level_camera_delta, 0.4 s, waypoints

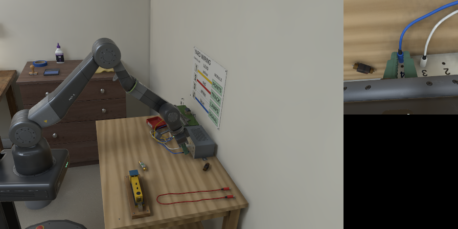R 100 776 1130, 37 92 10, -27 0 96, 10. Base. Camera 815, 2 46 89, 100 -4 0

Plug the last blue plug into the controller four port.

R505500502500500499490 B500500500
